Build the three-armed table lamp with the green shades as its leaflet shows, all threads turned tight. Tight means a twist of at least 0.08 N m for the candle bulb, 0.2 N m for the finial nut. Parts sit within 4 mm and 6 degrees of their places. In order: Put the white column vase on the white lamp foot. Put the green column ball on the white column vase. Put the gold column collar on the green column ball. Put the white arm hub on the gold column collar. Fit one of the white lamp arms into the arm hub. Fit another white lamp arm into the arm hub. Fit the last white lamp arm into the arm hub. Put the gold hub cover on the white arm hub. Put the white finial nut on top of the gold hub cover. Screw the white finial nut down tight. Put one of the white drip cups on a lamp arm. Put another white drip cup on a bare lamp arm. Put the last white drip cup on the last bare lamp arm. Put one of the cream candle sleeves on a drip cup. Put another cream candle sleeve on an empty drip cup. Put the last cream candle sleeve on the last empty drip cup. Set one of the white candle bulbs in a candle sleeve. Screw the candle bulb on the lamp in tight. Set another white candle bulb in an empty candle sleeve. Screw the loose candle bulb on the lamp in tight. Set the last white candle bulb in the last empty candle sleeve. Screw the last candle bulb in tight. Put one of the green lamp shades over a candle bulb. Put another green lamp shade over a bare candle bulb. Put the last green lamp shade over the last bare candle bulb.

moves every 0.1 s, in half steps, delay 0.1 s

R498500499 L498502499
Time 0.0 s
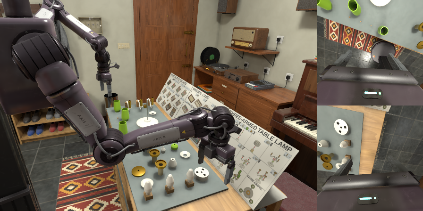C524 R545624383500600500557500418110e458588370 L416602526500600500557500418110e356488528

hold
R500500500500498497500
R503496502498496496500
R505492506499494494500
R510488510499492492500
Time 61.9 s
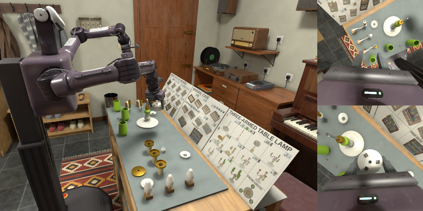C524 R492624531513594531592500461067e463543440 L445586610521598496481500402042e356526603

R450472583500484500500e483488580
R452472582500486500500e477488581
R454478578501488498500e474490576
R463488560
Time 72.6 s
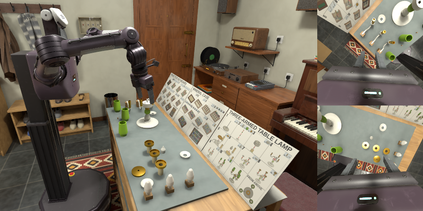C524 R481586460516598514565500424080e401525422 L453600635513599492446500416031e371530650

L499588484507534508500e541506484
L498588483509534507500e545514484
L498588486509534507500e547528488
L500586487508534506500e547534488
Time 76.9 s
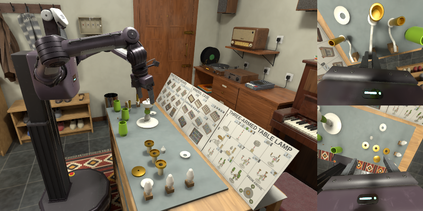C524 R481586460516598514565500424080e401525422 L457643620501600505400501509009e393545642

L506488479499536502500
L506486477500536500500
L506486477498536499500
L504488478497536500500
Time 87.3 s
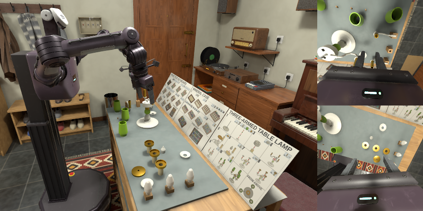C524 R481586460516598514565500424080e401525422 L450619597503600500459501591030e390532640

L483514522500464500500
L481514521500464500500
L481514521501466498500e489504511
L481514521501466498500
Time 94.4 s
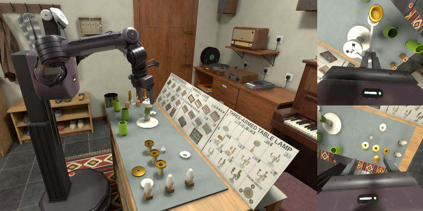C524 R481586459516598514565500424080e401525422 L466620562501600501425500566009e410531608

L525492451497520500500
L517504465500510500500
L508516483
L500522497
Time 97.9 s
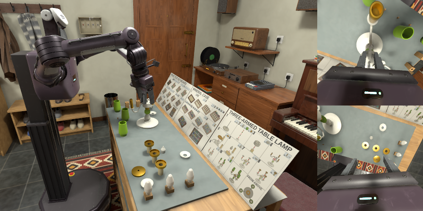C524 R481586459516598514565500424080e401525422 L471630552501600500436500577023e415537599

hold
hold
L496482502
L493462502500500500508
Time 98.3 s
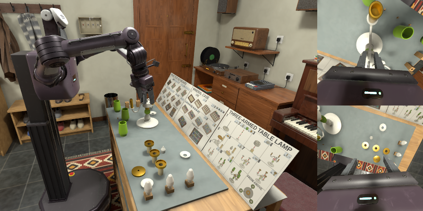C524 R481586460516598514565500424080e401525422 L471628553501600500436500577022e415536599

L477456510500498500500
L459464524500492500500
L450484547500482500500
L449504572500470500500e473494573
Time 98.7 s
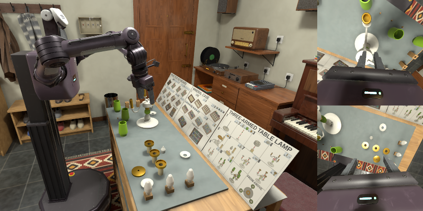C524 R481586459516598514565500424080e401525422 L464621558501600501430500572029e411532608

L460516583500466500500e472500572
L474522589500464500500
L483526590503464500500
L487528591503466500500
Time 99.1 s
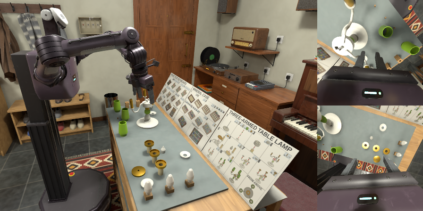C524 R481586460516598514565500424080e401525422 L457625577501600501414500550031e404533624

L493530591503466500500
L496530590501464498500
L500532591500464500500e479516534
L506532591502466501500
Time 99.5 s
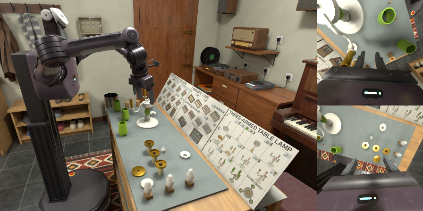C524 R481586460516598514565500424080e401525422 L457631597501600502403500525031e398538635

L511532590503466500500
L514534587503464500500
L519534586501464498500
L523534584501466498500
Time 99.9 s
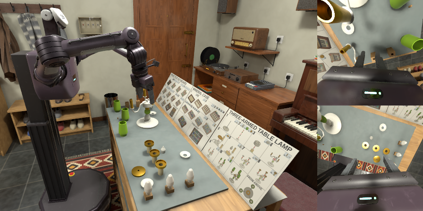C524 R481586460516598514565500424080e401525422 L461638616500600504400500498031e396543639

L528538581503466500500
L536538574503466500500
L543534562503468500500
L546530546503472500500
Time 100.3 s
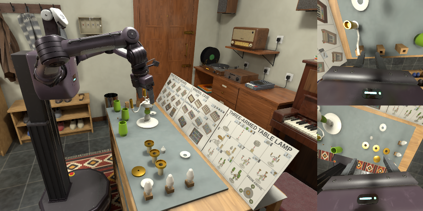C524 R481586460516598514565500424080e401525422 L469646633498600505404500473031e400550636

L543522526501484498500
L534514511
L516508502
L503502500
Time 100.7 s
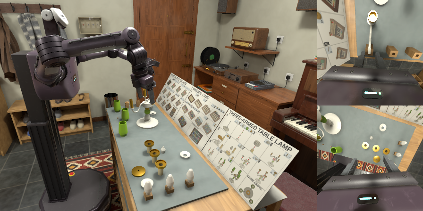C524 R482586460516598514565500424080e401525422 L477650636498600505406500466031e407555629

L497500500
hold
hold
hold
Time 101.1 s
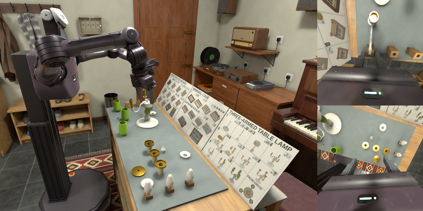C524 R481586460516598514565500424080e401525422 L477650636499600505406500466031e407555629

L496502499
hold
hold
hold
L496518502500498500500
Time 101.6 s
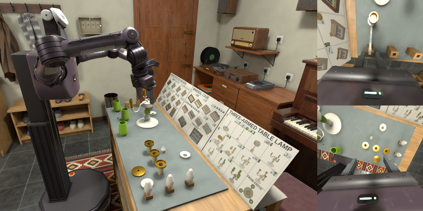C524 R481586460516598514565500424080e401525422 L476650636499600505406500466031e407555629

L498536503
L498540503
L496534502
L494520501
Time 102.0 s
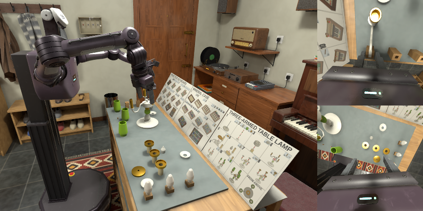C524 R481586460516598514565500424080e401525422 L477657637498600505406500465031e408560627

hold
L497500500
L497500500501500498469
hold
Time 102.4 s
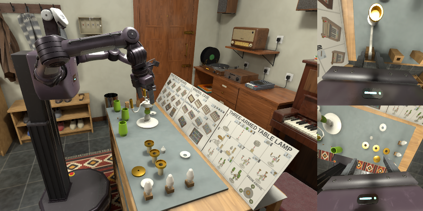C524 R481586460516598514565500424080e401525422 L477658637499600506406501465031e408560628

L497500500500500500500
hold
hold
hold
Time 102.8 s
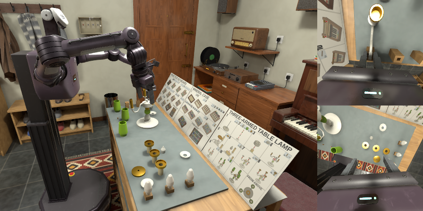C524 R481586460516598514565500424080e401525422 L476658637499600506406501465010e408560628

L496498499
L496482499
L496464499
L498454493
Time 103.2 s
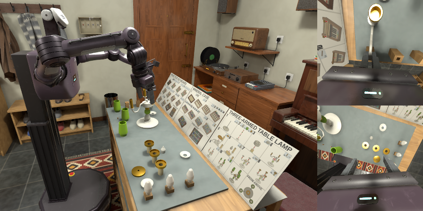C524 R482586460516598514565500424080e401525422 L477655637499600506406501465009e407558629

L498450483500498500500
L499446459500488500500
L502442438497478500500
L503440424497474500500
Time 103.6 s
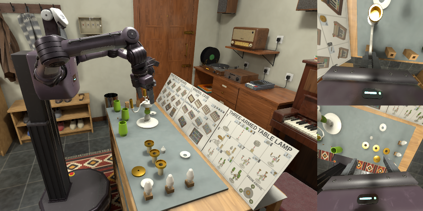C524 R481586460516598514565500424080e401525422 L477644631499600506409501459009e407552628

L502438416497470500500e514462465
L505438412498468499500e515456458
L505442412498468499500e515454451
L504446410496470499500e516456447
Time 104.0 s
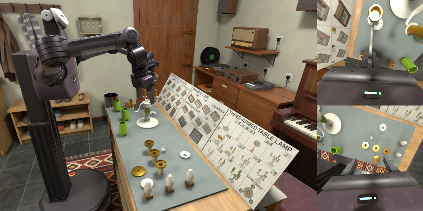C524 R481586460516598514565500424080e401525422 L479630612498600504421501439009e409542621

L506446411497470498500e516462444
L504450410498470499500e514464437
L503452408498468499500e513466431
L505456405497468498500e511472430
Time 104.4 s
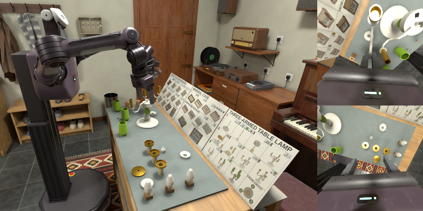C524 R481586460516598514565500424080e401525422 L481618591498600503437501422009e411533609

L507460404497470498500e511478425
L507470404498470499500e510490422
L507480404498470499500e510496416
L506506408497478498500e512508423
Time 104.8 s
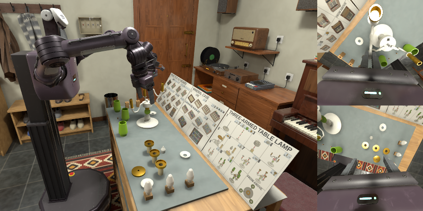C524 R481586459516598514565500424080e401525422 L483610570499600501457500410009e413530593

L504528420500486497500e513526434
L501544450498492499500e513532457
L498550480
L496542499
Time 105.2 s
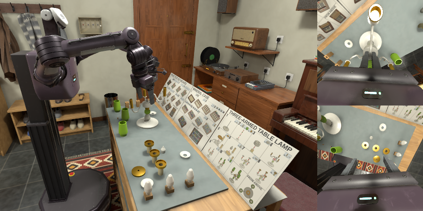C524 R481586459516598514565500424080e401525422 L485616554499600501467500406009e416535585

L496530505
L496516502
hold
hold
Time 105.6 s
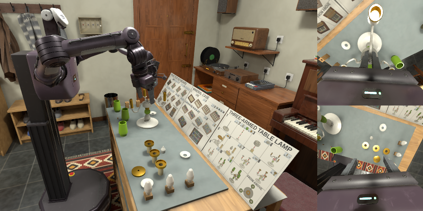C524 R481586460516598514565500424080e401525422 L485622554499600500466500406009e416537585

hold
hold
hold
L495500506
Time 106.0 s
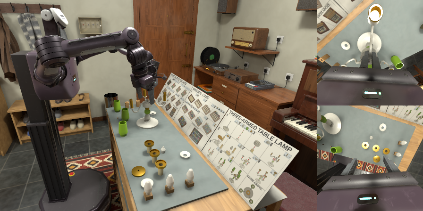C524 R481586459516598514565500424080e401525422 L485622554500600500466500406009e416537585

L495500506
hold
L495500504
hold
hold
